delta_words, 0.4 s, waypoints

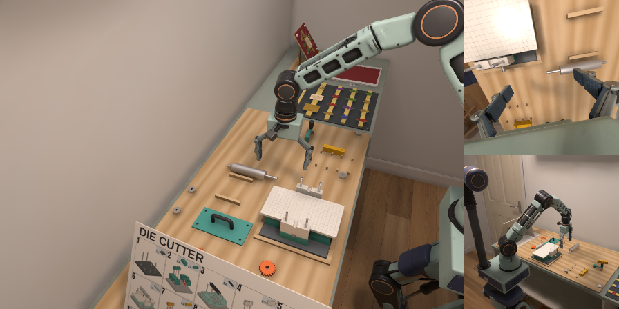R 132 719 781, 0 100 0, -94 0 34, 138. Base. Camera 1657, -3 65 76, 100 4 0

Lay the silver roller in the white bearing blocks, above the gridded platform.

R left 105 down 48 away 62 cw 4 B500500500
